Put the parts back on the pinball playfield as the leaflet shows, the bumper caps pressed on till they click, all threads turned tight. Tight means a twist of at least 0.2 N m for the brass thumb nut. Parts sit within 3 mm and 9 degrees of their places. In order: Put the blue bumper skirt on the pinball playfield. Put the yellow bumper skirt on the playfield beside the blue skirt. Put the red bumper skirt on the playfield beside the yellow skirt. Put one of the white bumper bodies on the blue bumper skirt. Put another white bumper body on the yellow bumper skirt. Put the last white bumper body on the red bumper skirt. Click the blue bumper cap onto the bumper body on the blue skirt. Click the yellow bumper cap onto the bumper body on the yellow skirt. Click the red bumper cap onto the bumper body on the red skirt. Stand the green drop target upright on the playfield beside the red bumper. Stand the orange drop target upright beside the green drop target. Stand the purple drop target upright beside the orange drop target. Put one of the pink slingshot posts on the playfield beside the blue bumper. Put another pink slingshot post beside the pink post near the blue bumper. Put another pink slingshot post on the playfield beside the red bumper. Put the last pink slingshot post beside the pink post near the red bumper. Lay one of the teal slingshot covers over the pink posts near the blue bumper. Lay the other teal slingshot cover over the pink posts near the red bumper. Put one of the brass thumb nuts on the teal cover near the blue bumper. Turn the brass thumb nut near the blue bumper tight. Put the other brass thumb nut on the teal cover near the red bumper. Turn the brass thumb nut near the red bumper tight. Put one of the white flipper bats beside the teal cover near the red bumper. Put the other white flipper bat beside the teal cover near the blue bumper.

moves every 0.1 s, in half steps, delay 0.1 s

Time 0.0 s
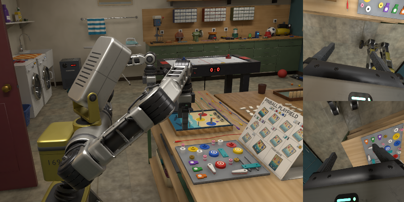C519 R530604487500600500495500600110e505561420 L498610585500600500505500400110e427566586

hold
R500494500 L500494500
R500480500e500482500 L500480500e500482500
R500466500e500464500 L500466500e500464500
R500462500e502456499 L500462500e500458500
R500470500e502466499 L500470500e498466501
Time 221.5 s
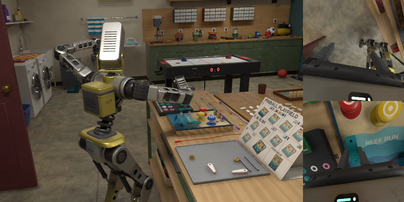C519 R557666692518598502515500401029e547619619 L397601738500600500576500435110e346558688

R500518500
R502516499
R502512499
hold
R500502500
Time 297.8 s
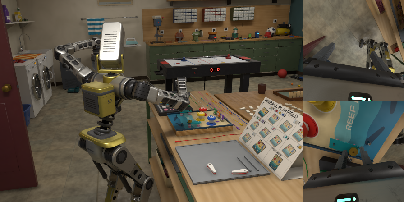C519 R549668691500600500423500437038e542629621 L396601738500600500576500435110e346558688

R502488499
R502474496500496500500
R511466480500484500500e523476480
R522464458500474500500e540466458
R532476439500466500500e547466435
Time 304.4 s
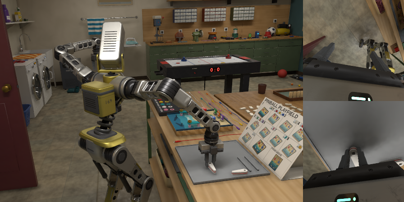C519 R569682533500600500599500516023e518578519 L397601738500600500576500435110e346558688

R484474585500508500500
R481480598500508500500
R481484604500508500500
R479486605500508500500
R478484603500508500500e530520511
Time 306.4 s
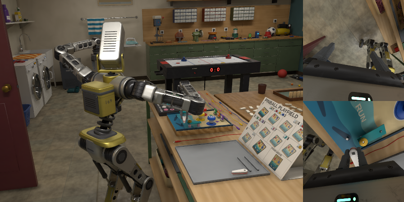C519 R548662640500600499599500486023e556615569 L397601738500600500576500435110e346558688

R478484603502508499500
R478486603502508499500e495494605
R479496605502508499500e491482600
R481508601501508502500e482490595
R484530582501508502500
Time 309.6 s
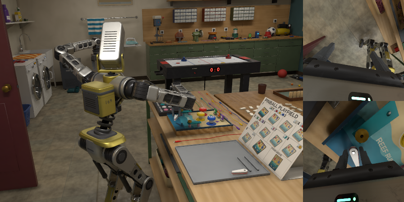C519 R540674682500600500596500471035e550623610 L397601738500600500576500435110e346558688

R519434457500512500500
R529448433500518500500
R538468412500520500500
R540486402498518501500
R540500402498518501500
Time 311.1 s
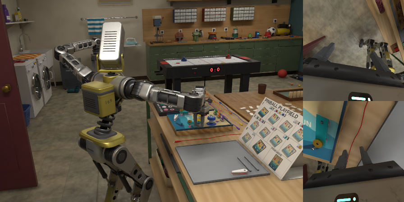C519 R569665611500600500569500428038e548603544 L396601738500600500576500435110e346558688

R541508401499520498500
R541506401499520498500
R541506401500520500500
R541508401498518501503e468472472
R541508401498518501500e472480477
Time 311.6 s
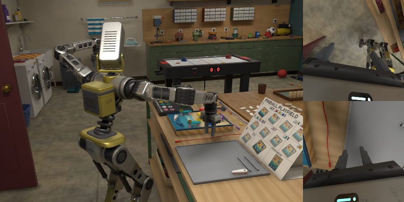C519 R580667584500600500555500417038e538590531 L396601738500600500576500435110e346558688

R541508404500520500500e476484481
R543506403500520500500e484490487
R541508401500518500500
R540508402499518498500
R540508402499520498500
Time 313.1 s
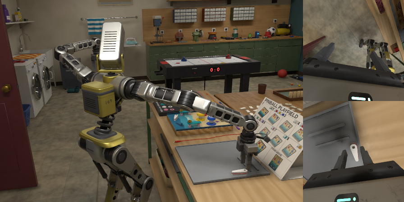C519 R608675518500600500513500401041e541597535 L396601738500600500576500435110e346558688

hold
hold
hold
R500510500
R499522498500498500500
R499534498
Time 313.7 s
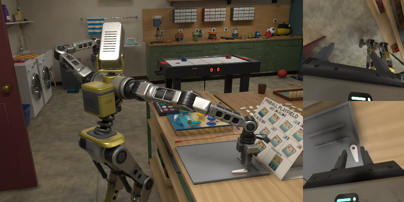C519 R608677518500600500513500401041e542598535 L396601738500600500576500435110e346558688

R500540500
R500532500499500498500
R500518500
R500506500
hold
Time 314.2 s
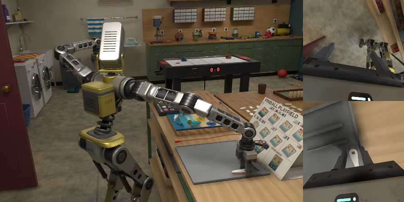C519 R608684518500600500513500401041e544601537 L396601738500600500576500435110e346558688

hold
R500500500500500500476
hold
hold
hold
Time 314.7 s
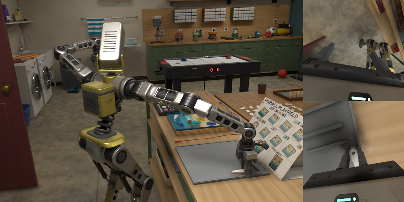C519 R608684518500600500513500401023e544601538 L396601738500600500576500435110e346558688

hold
R500500500500500500493
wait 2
R500488500500502500500
R497476505500504500500
R487468527500510500500
R473466555501514502500
R462470575501518502500e460454463
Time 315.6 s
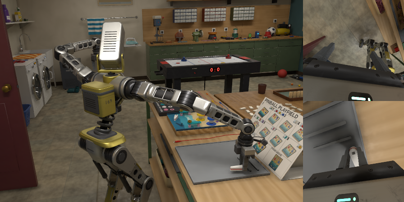C519 R606679522500600499508499400023e541597534 L397601738500600500576500435110e346558688

R457480588500522500500e465466469
R455488594500524500500
R453488596501522502500
R453486596501522502500
R453486596501524502500
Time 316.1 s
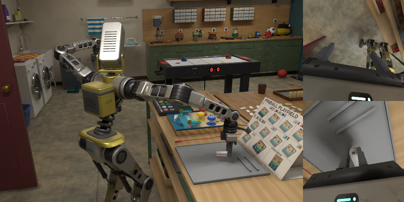C519 R594674546500600499488499401023e533587527 L397601738500600500576500435110e346558688

R453488593501524502500
R453488593501522502500
R453488593500522500500
R455488594500524500500
R455486594501524502500
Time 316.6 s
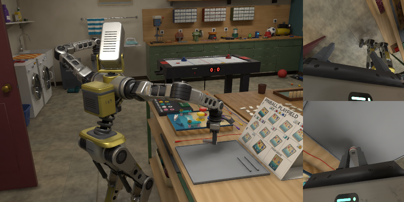C519 R581670572501600499468499405023e532585528 L396601738500600500576500435110e346558688

R453486593501524502500
R453486593500524500500
R455488594500522500500
R455488594501522502500
R455486594501524502500
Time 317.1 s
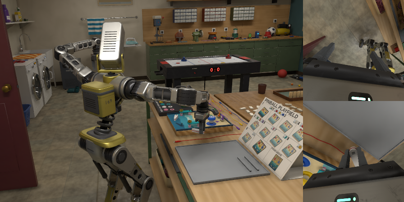C519 R569667597500600499449499414023e539592533 L396601738500600500576500435110e346558688

R455486594502524499500
R453486593500522500500
R453486593500522500500e540552574
R456488593500524500500e538546586
R456490593500524500500
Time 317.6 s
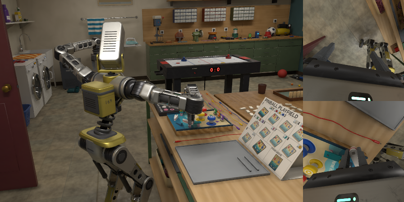C519 R556663623501600500431500427023e550607549 L397601738500600500576500435110e346558688

R454494590501522502500
R459510581501520502500
R468528564500518500500
R482534537502514499500
R493530514502508499500
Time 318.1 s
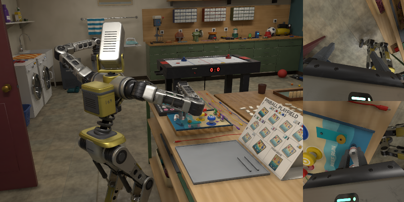C519 R546665644500600499419500441023e556618572 L397601738500600500576500435110e346558688

hold
R500506500
R500500500
hold
hold
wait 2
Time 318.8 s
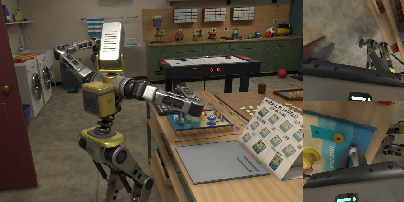C519 R545668645501600500418500443023e555620574 L396601738500600500576500435110e346558688

R500506500498502501500
R498514501498504501500
R498520501
R500522500
R500526500
R500526500
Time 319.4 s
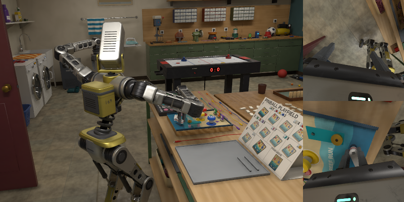C519 R545672645500600499417500445023e555622574 L396601738500600500576500435110e346558688

R500520500
R500512500
hold
hold
hold
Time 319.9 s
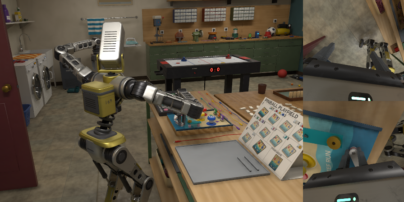C519 R545677645500600499417500445023e554623574 L396601738500600500576500435110e346558688

R500500500500500500512
hold
hold
hold
R500492500
R500480500
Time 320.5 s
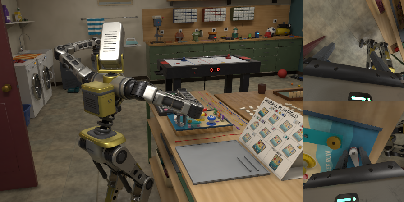C519 R545677645500600499417499445035e554623574 L397601738500600500576500435110e346558688

R500460500
R500440500
R500422500
R502412499
R500410500
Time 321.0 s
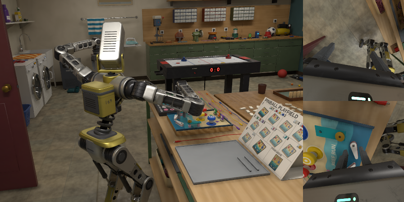C519 R545661645500600499417500445035e556619575 L396601738500600500576500435110e346558688

R500412500e512456514
R500426500e511450509
R500448500e508454503
R500472500e504472502
Re502488499
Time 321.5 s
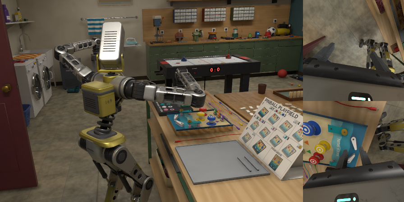C519 R545642645500600499417500445035e559608577 L396601738500600500576500435110e346558688

hold
hold
hold
hold
hold
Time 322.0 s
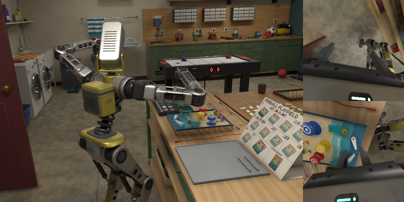C519 R545642645500600499417500445035e559607577 L396601738500600500576500435110e346558688

hold
hold
hold
hold
hold
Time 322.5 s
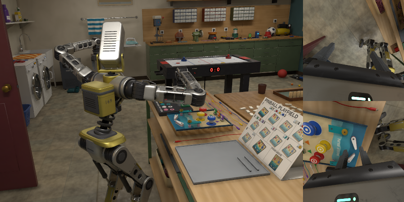C519 R545642645500600499417500445035e559607577 L396601738500600500576500435110e346558688

done
